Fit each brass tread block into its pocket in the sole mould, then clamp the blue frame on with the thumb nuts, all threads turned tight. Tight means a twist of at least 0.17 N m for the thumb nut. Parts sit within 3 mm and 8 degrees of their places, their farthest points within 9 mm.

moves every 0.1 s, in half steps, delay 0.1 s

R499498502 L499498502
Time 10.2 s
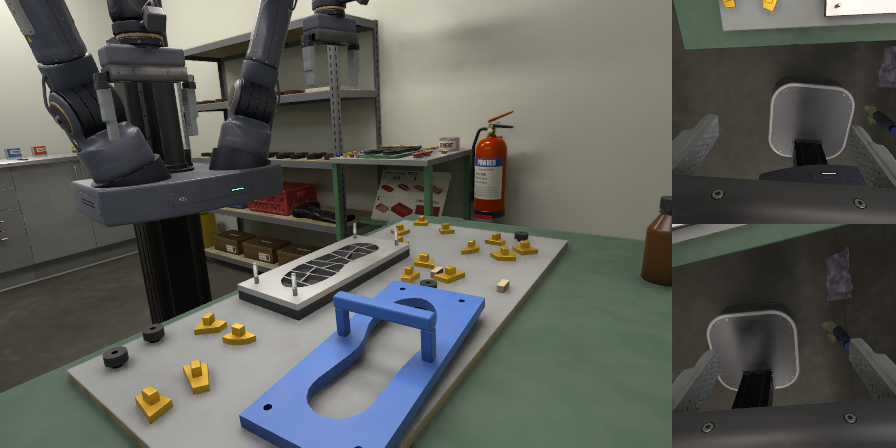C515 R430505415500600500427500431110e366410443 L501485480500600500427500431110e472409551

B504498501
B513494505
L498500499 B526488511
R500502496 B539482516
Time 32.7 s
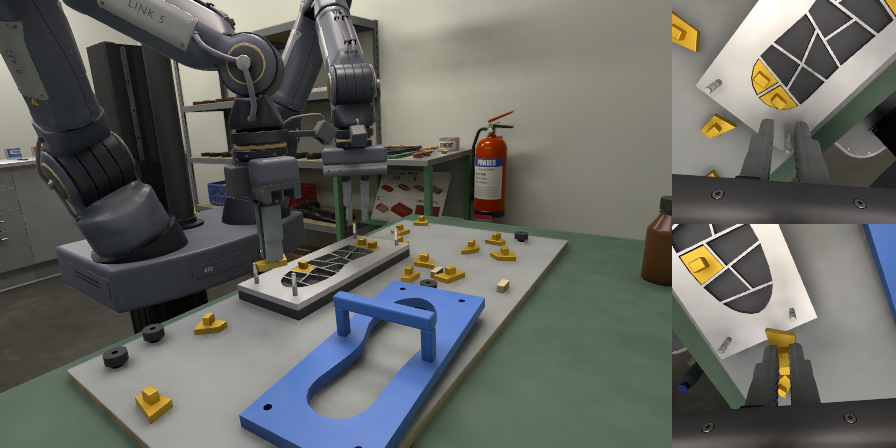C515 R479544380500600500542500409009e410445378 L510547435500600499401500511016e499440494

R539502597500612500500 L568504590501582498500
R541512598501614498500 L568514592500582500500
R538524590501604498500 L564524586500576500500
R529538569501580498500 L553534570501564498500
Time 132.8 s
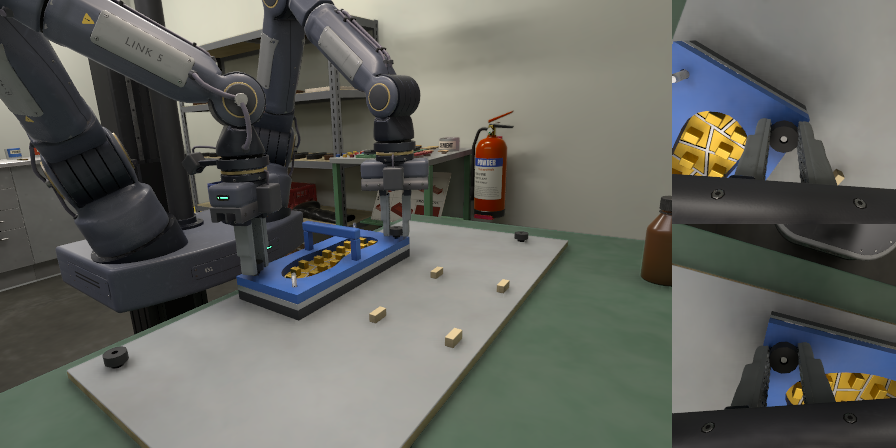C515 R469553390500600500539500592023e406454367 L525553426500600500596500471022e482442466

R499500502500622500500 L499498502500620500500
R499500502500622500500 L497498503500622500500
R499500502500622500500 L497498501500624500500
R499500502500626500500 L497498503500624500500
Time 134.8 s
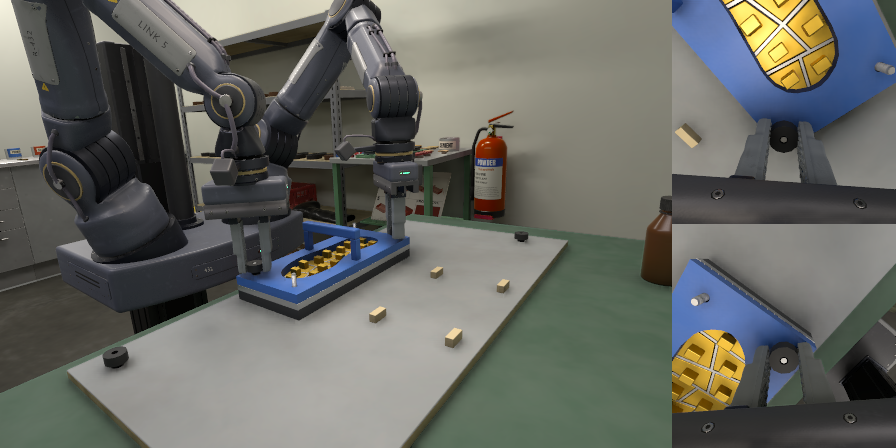C515 R469553390500600500400500506023e414438393 L524553425500600500494500600022e513451490

R500500500498622499500 L503498503501624498500
R500500500500624500500 L501498503501624498500
R500500500500616500500 L501498503501616498500
R500500500498602499500 L501498503500602500500
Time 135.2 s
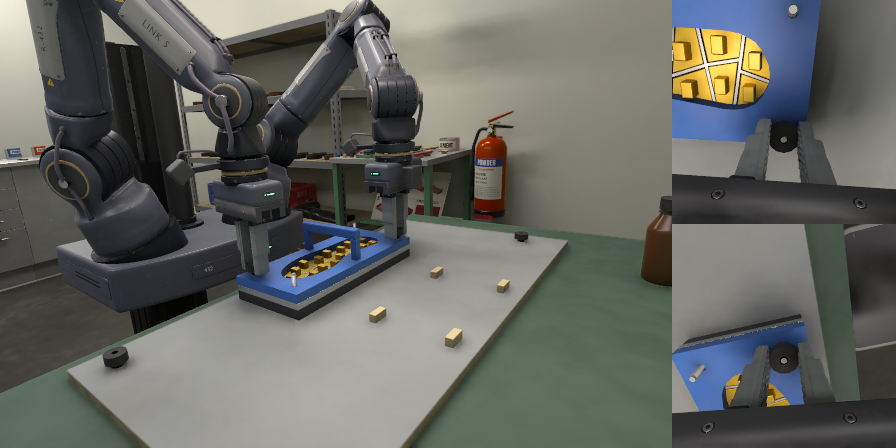C515 R469553390500600500440500580023e416437398 L524553426500600500573500569022e518454493

R500500500498570499500 L501498503500570500500
R500500500500534500500
L499498502501508498500
hold
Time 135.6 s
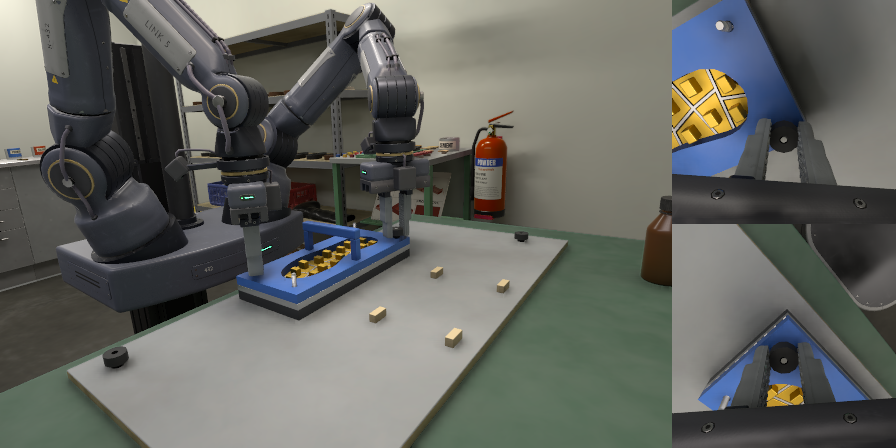C515 R469553390500600500478500598023e418436402 L525553426500600500594500534022e521457494

R500500500500498500510 L499498502500500500511
hold
hold
hold
hold
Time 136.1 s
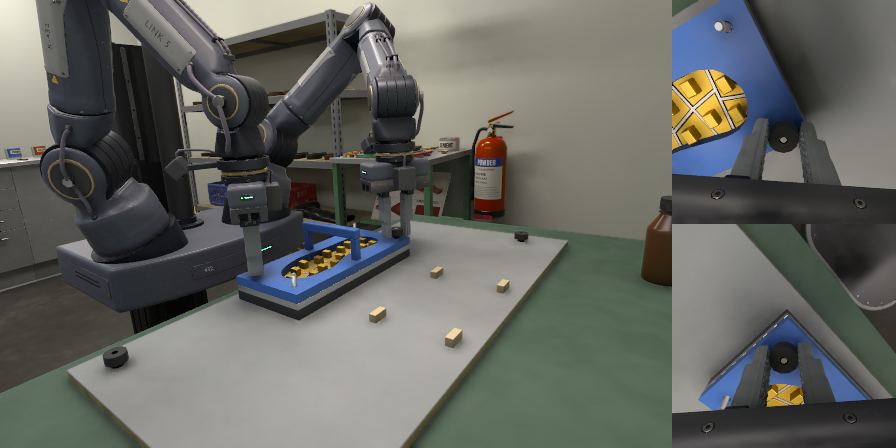C515 R469553390500600500478500598024e418436402 L525553426500600500594500534032e521457495

hold
hold
R497498501498478499500 L498500499500478500500
R497498501498444499500 L498500499500444500500
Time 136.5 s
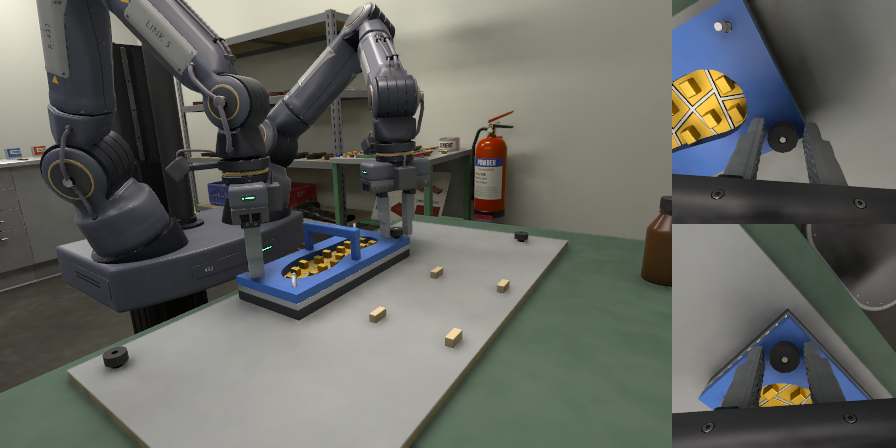C515 R469553390500600500477500597033e418436402 L525553426500600500594500535033e521457495

R497498501500412500500 L499498502500412500500
R497498501500392500500e489508465 L499498502500392500500
R499498502500380500500 L497500501500380500500
R497500501500374500500 L497500501501374498500
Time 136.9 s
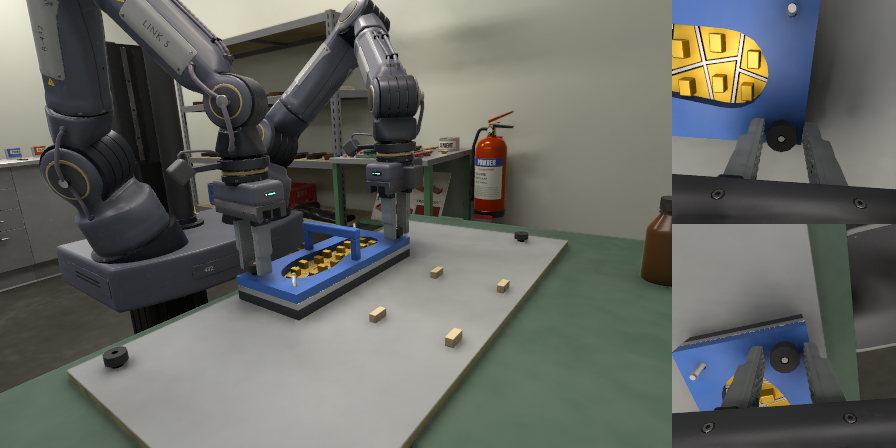C515 R469553390500600500423500564033e416437398 L525553426500600500555500584033e518454493

R497500501500374500500 L497498501501374498500
R497498501500376500500 L498498499500376500500
R499498502500374500500 L498498499500374500500
R500500500499374502500 L499498502500374500500
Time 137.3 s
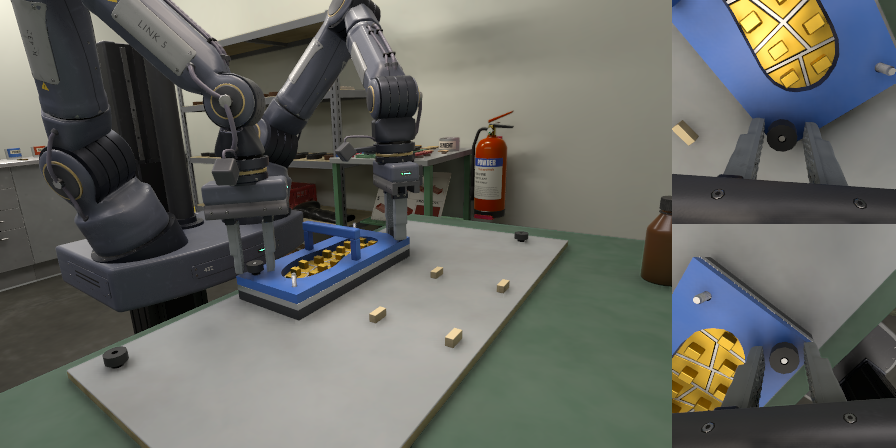C515 R469553390500600500402500481033e413438392 L525553426500600500469500595033e513450489

R498500499499376502500 L499498502500376500500
R497500501500376500500 L499498502500376500500
R499498502500376500500 L498498499500376500500
R499498502500376500500 L497498501500376500500
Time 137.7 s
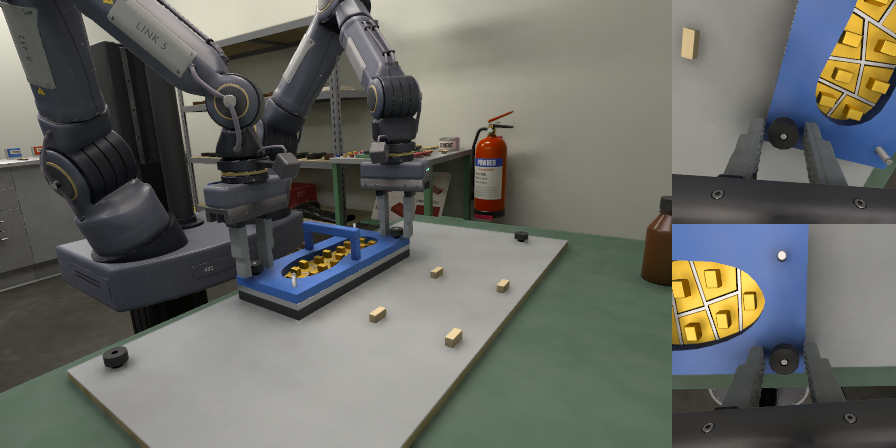C515 R469553390500600500452500412033e412440387 L525553426500600500407500537033e507447486

R499498502500376500500 L499500502500376500500
R497500501500376500500 L499500502500374500500
R497500501500374500500e492518468 L497500501500374500500
R499500502500374500500 L497498501500374500500
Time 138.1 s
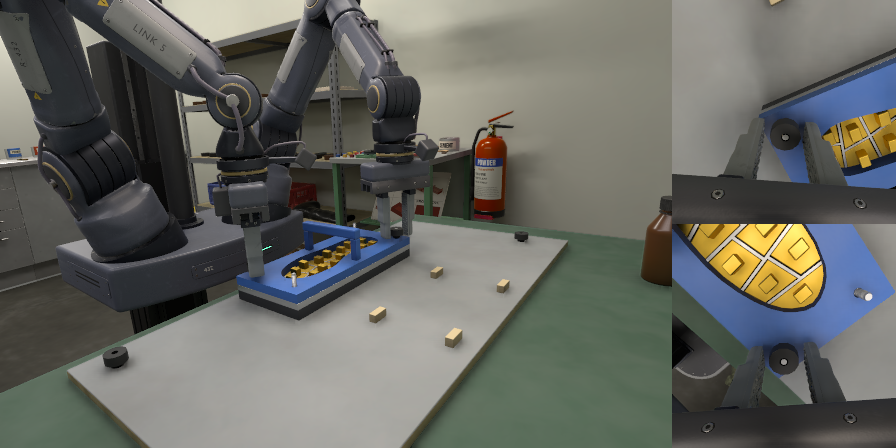C515 R469553390500600500537500407033e410442383 L525553426500600500412500452033e502444482

R500498500500376500500 L499498502500378500500
R499498502500374500500 L499498502500376500500
R499498502500378500500 L499498502500376500500
R497500501498376499500 L498498499500376500500
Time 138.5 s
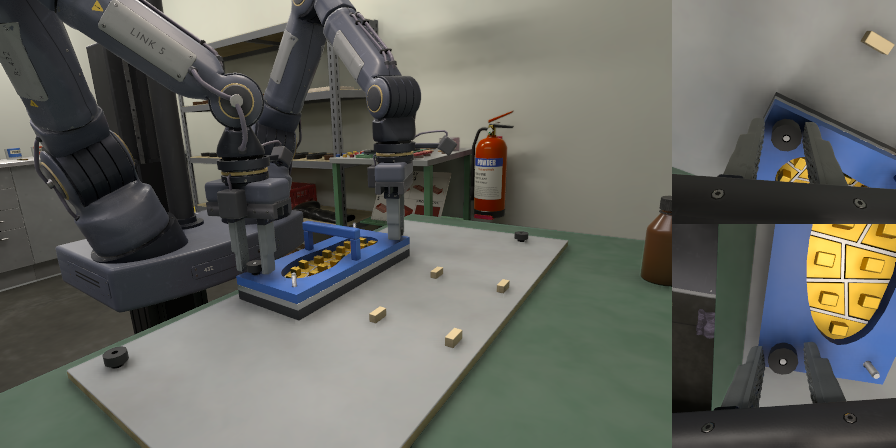C515 R469553390500600500595500469033e409446377 L525553426500600500480500402033e496442477

R498500499500374500500 L500500500500374500500
R497500501500376500500 L499500502500376500500
R499498502500374500500 L499498502501374498500e470500474
R499498502500376500500 L497498501500378500500
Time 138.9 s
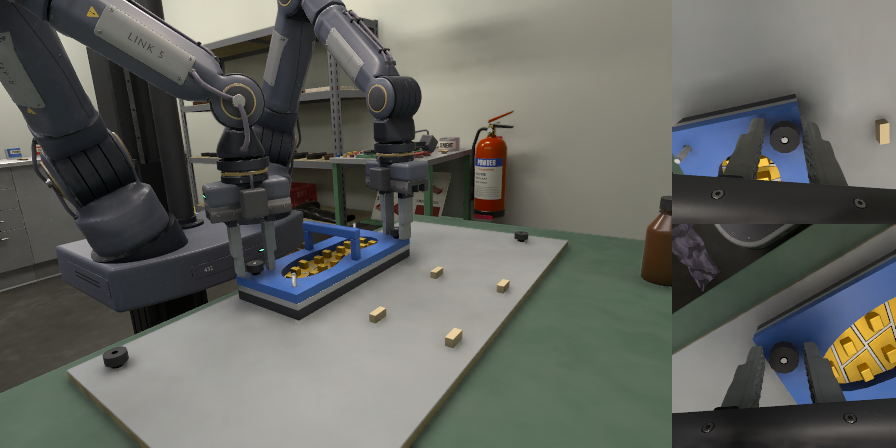C515 R469553390500600500585500553033e407450372 L525553426500600500563500423033e489442471

R499498502500384500500e494528469 L499500502500386500500
R500498500500400500467 L499498502500400500467
R499500502500432500500 L499498502500430500500
R499500502500468500500
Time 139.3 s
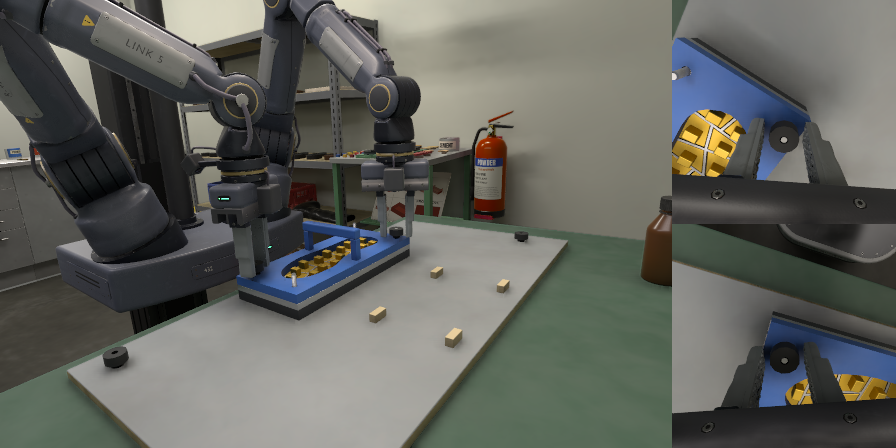C515 R469553390500600500524500597030e406455366 L525553426500600500599500488031e483442466

L499500502500492500500
hold
R497500501500522500500 L499500502501522498500
R499500502500556500500 L499500502500556500500
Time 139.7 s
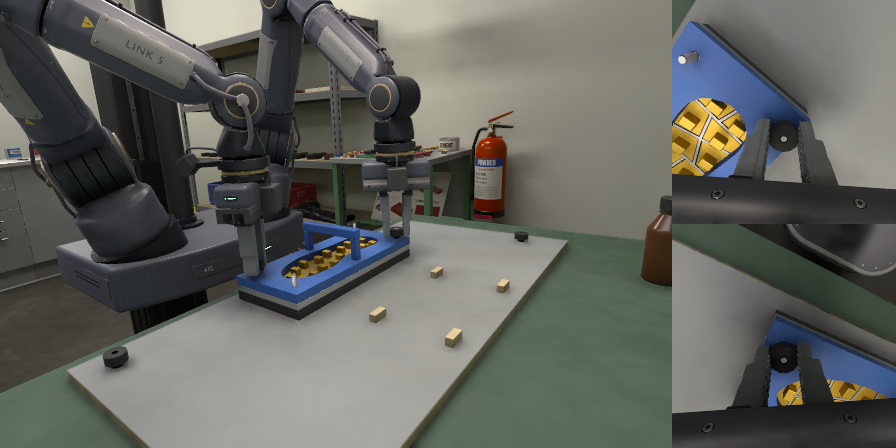C515 R469553390500600500517500599021e406455365 L525553426500600500600500495023e482442465

R499500502498590499500 L499500502500590500500
R499500502498610499500 L498500504500610500500
R499500502500620500500 L498500504500620500500
R499500502500626500500 L498500504500626500500
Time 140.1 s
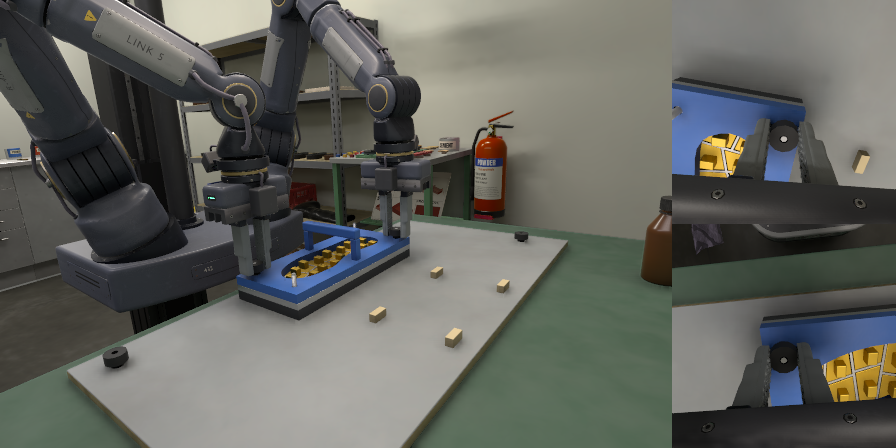C515 R469553390500600500572500569021e406452369 L525553426500600500577500436023e486442469

R499500502500626500500 L498500504500624500500
R499500502500626500500 L497500503500624500500
R499500502500624500500 L497500503500622500500
R499500502500622500500e509488519 L497500503500624500500
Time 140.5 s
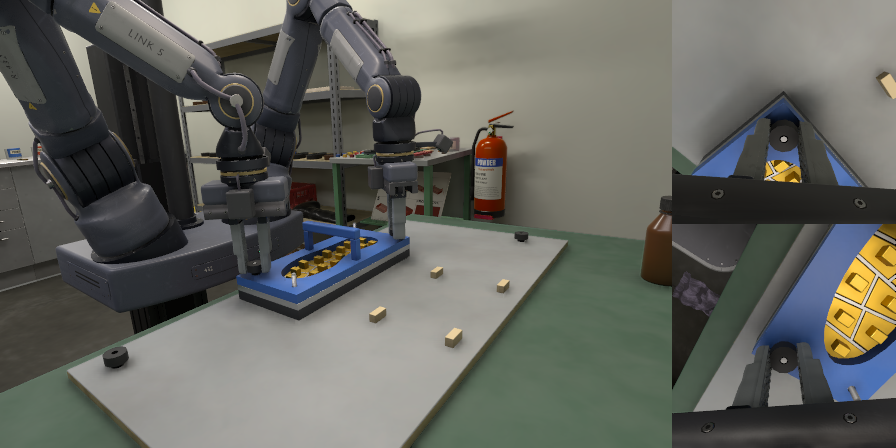C515 R469553390500600500599500488021e408447375 L525553425500600500500500400023e493442475

R499500502500626500500 L497500503500626500500
R501500503500624500500 L498500506500622500500
R501500503500624500500 L498500506500624500500
R501500503500624500500 L498500506500626500500
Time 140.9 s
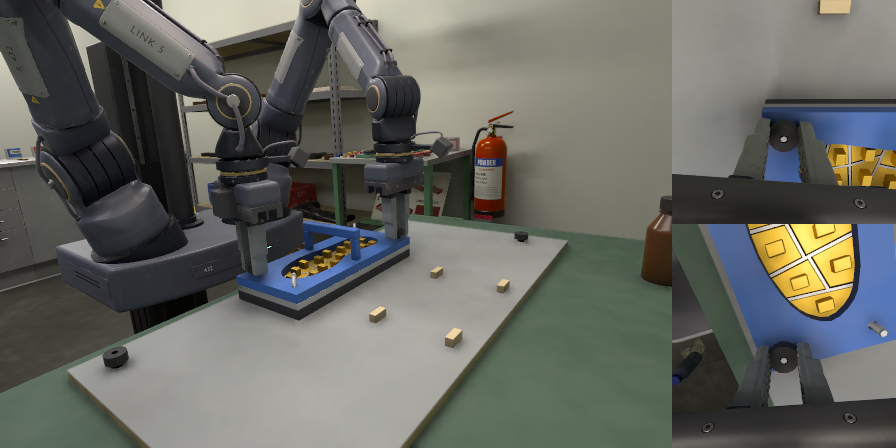C515 R468553390500600500554500416021e409444380 L525553425500600500423500436023e500444480

R502500501500626500500 L498500506500626500500
R502500501500624500500 L498500506500624500500
R502500501500626500500 L498500506500626500500
R502500501500624500500 L500500506500624500500
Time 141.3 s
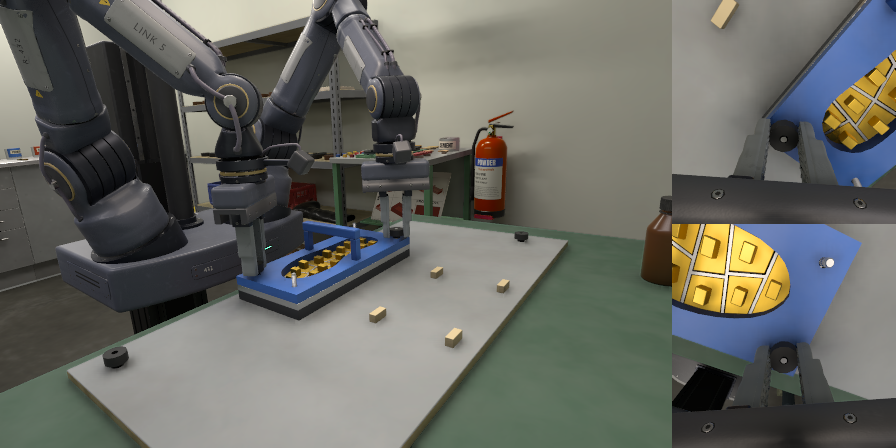C515 R468553390500600500470500405021e411441385 L525553425500600500402500519023e505446484

R500500500500626500500 L500500506500624500500
R500500500500626500500 L500500506500624500500
R500500500500624500500e510494517 L500500504500624500500
R500500500500624500500 L500500504501624498500
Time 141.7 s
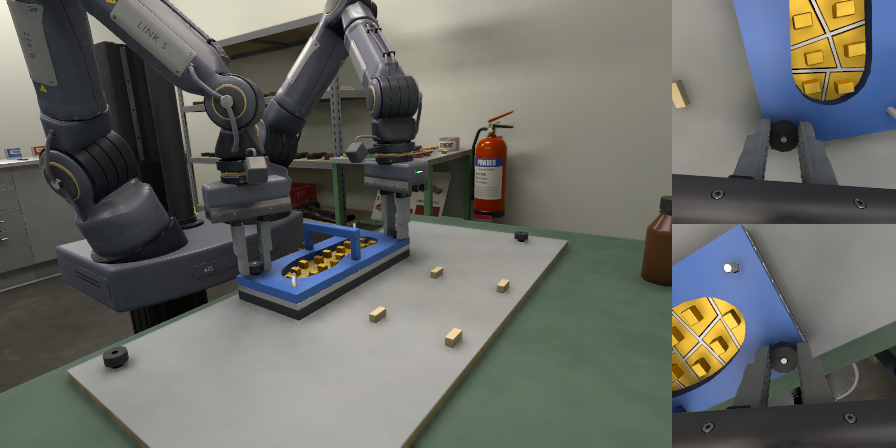C515 R468553390500600500407500463021e413439390 L524553425500600500452500588023e511449488

R500500500500624500500 L500500504501624498500
R500500500500624500500 L500500504500624500500
R500500500500624500500 L500500504500624500500
R500500500500626500500 L500500504501624498500
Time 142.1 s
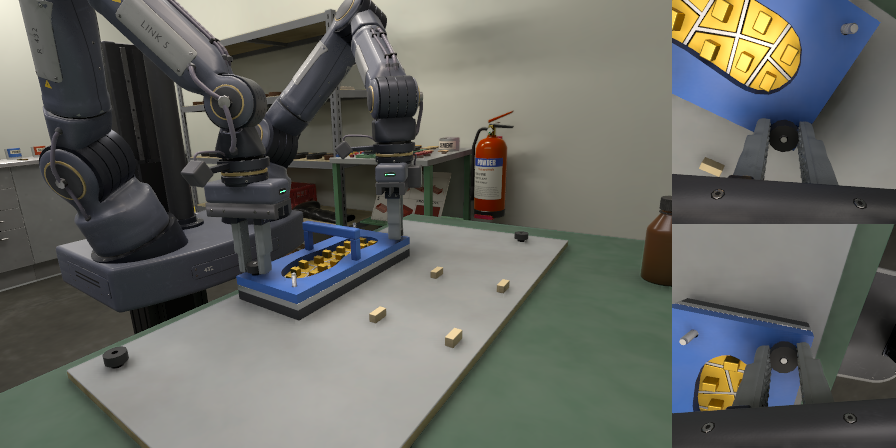C515 R469553390500600500412500548021e415437395 L524553425500600500537500593023e516453491

R500500500500616500500 L500500504500614500500
R498500499500602500500 L501500503500602500500
R498500499500568500500 L501500503500570500500
R498500499500534500500 L499500502500534500500
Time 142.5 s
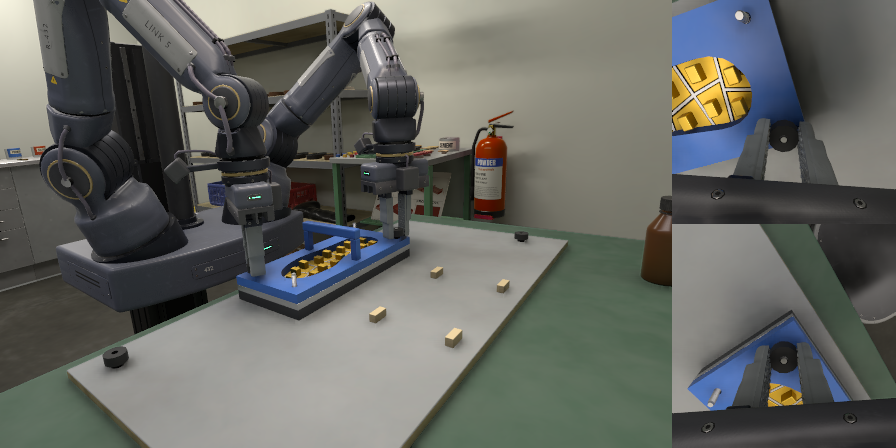C515 R469553390500600500470500595021e417436401 L525553426500600500591500541023e521457494

hold
L499500502500500500500
hold
R498500499500498500511 L499500502500500500510
hold
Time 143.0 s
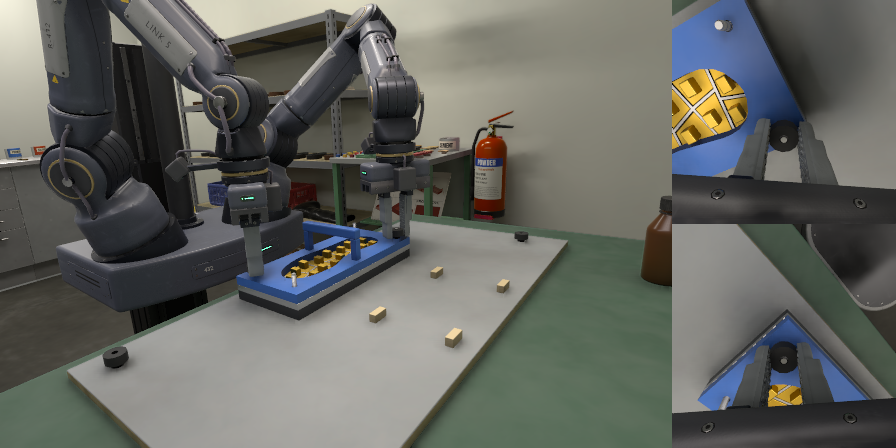C515 R469553390500600500478500598021e418436402 L525553426500600500594500534023e521458494

hold
hold
R499498502
R498498504500478500500 L497498501500478500500
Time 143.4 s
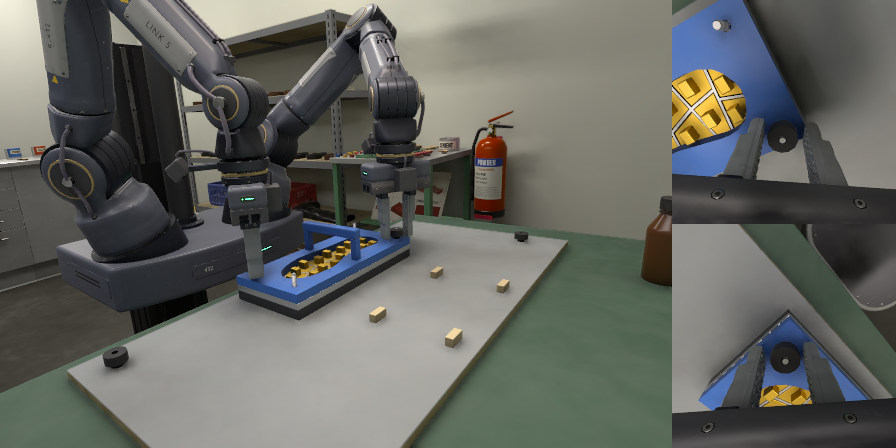C515 R469553390500600500478500597032e418436402 L525554426500600500594500534033e521458494

R499498502500446500500 L497498501500444500500
R497500501500412500500 L497498501501412498500
R497500501500390500500 L499498502501392498500
R497498501500380500500e487510464 L500498500498380499500
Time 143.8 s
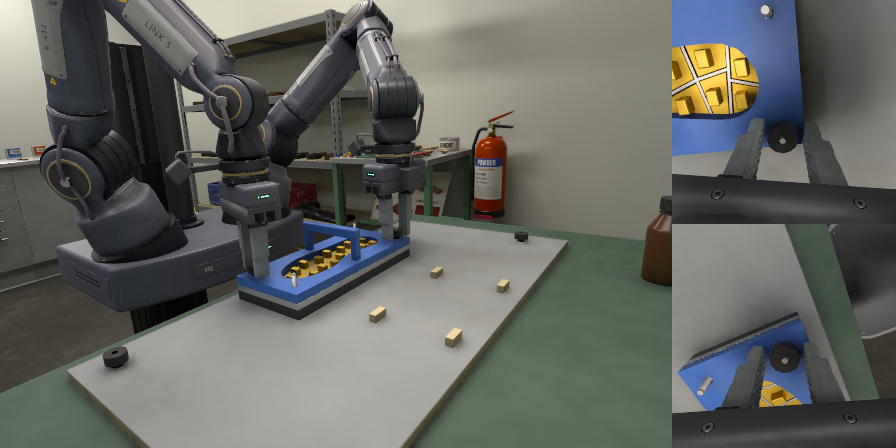C515 R469553390500600500438500578032e417436400 L525554426500600501571500571033e519456493

R499498502500378500500 L498498499500376500500
R500498500500374500500 L497498501500374500500
R498500499500374500500 L499498502500376500500
R497500501500378500500 L499500502500378500500
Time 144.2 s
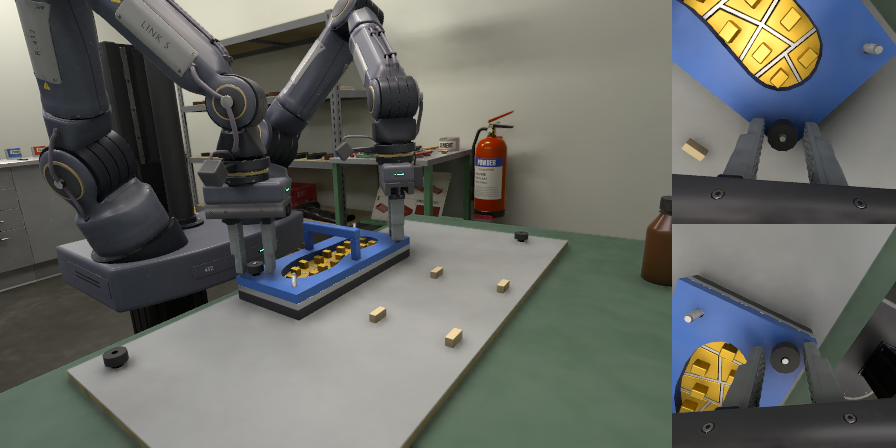C515 R469553390500600500400500503032e414438393 L525553426500600500491500600033e514451490

R497500501500374500500 L500500500500374500500
R499498502500376500500 L498498499500376500500
R499498502500378500500 L497498501500376500500
R499498502500376500500 L497498501500374500500
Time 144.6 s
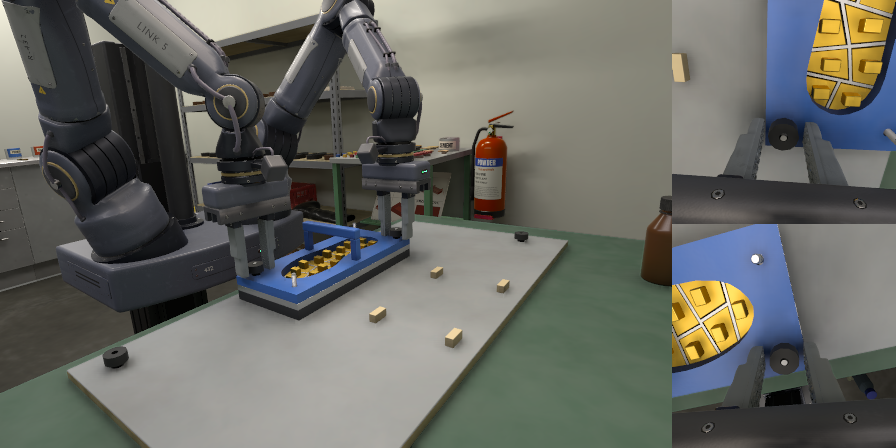C515 R469553390500600500433500425032e412440388 L525554426500600500418500557033e509448487

R497500501500374500500 L499498502500374500500
R497500501500374500500 L499498502500376500500
R499500502500376500500 L499500502500376500500
R500498500499376502500 L499500502500376500500
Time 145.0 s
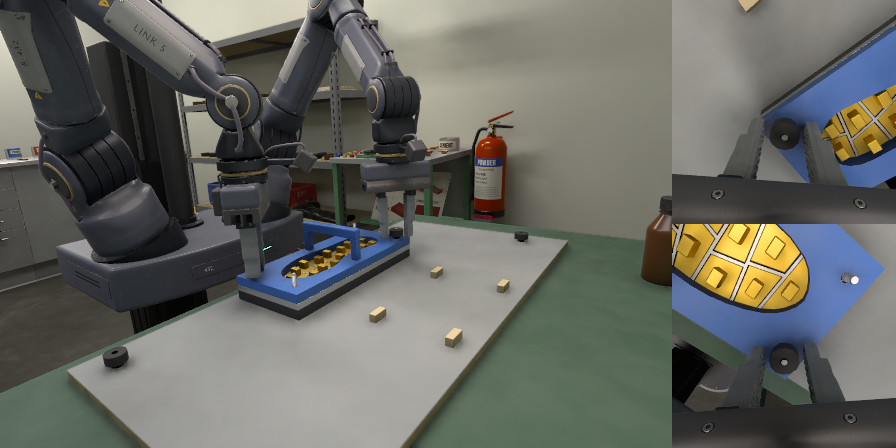C515 R469553390500600500515500401032e411442383 L525553426500600500404500473033e504445483

R500498500499374502500e494518469 L497498501500376500500
R499500502500374500500 L497498501500376500500
R497500501500374500500 L497498501500374500500
R497498501500376500500 L499500502500374500500
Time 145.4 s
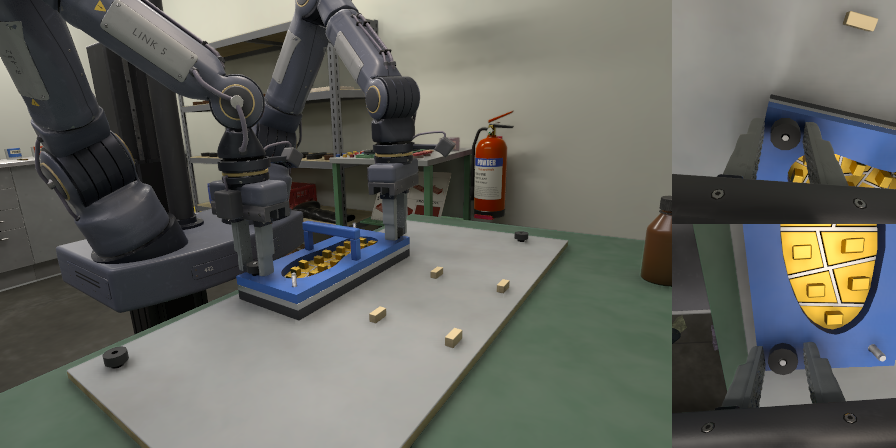C515 R469553390500600500586500449032e409445378 L525554426500600500459500409033e498443478

R499498502500374500500 L500498500500374500500
R499500502500374500500 L500498500500374500500
R499500502500374500500 L499498502500374500500
R499498502500374500500e492526468 L499500502500374500500
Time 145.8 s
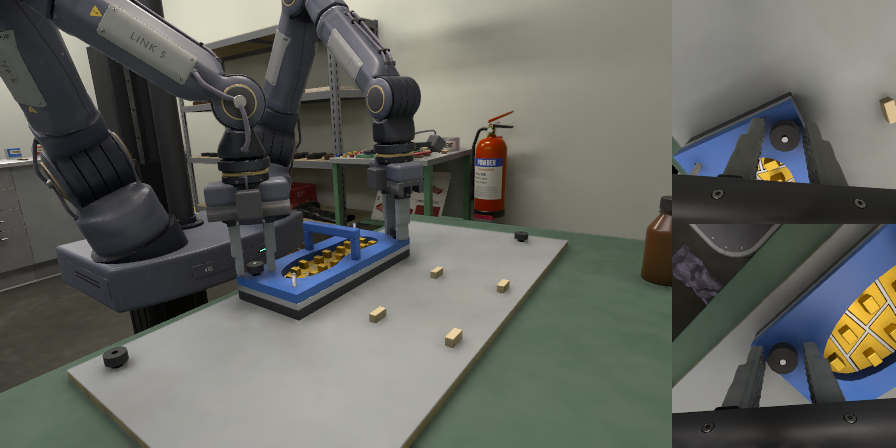C515 R469553390499600500594501534032e408449373 L525553426500600500545500411033e491442473

R497498501500378500500 L499500502500378500500
R498500499500384500500 L499500502500386500500
R499500502500400500467 L499498502498402499467
R499498502500430500500 L499498502500430500500
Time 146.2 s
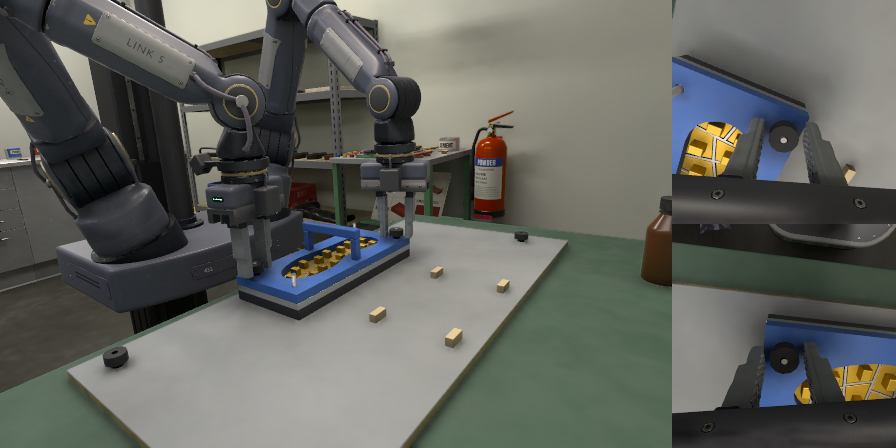C515 R469553390500600500538500592032e406454367 L525554426500600500596500473033e484442467

R499498502500466500500 L499498502500466500500
hold
hold
L499500502
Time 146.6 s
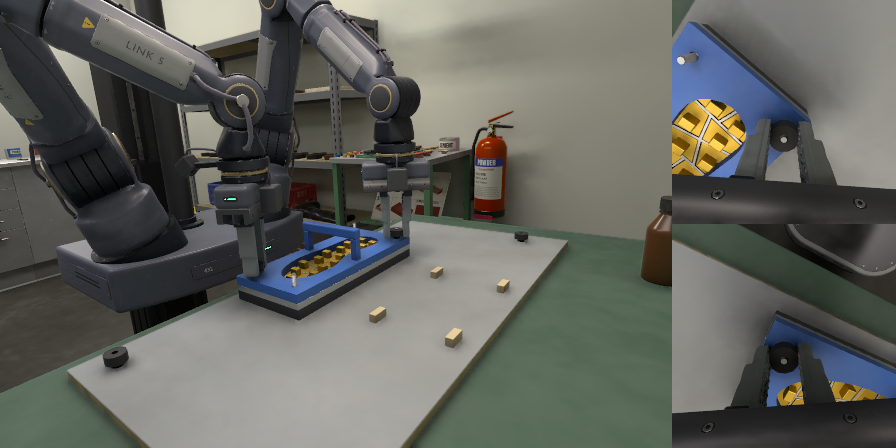C515 R469553390500600500516500599023e406455365 L525553426500600500600500496021e481442465

hold
R499500502500522500500 L499500502501522498500
R499500502500556500500 L499500502501554498500
R499500502500588500500 L499500502500588500500
R499500502500610500500 L499500502500610500500
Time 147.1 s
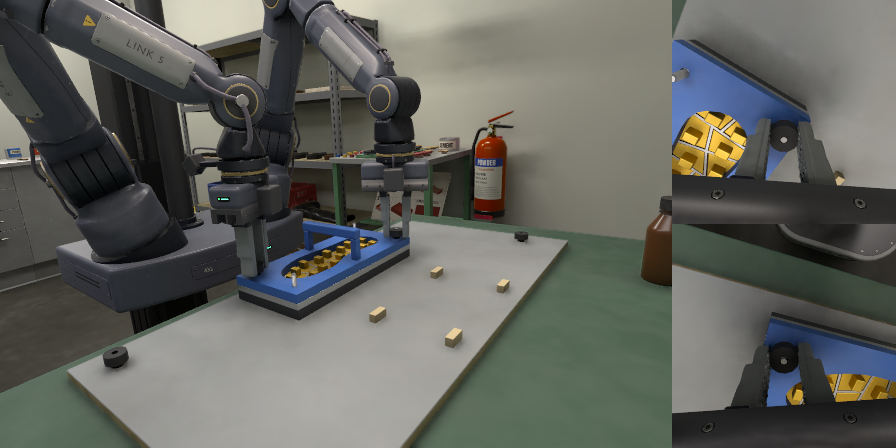C515 R469553390500600500540500592023e406454366 L525553426500600500596500471021e483442466

R499500502500620500500 L499500502500620500500
R499500502500624500500 L499500502498622499500
R499500502500624500500e509484521 L498500504498624499500
R499500502500624500500 L497500503498624499500
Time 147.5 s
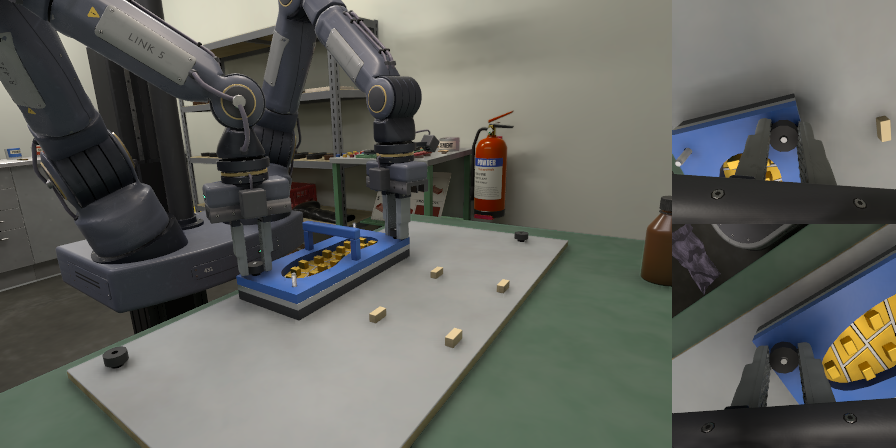C515 R469553390500600500595500531023e407449372 L525553426500600501543501410021e490442472

R499500502498626499500 L497500503500626500500
R499500502498626499500 L497500503500626500500
R499500502500624500500 L497500503499624502500
R499500502498624499500 L498500504499624502500
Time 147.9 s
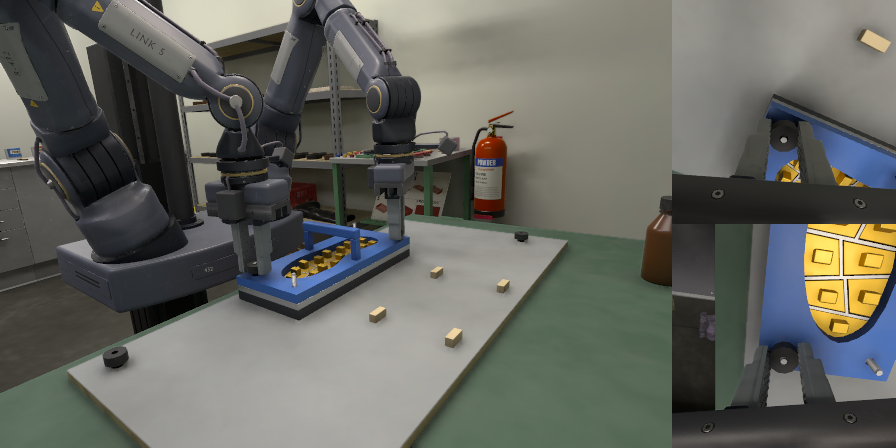C515 R469553390500600500585500447023e409446377 L525553425500600501457501410021e496443477

R500500500498626499500 L498500506499626502500
R500500500500622500500 L498500506499622502500
R500500500498626499500 L498500506499626502500
R500500500498626499500 L498500506499624502500
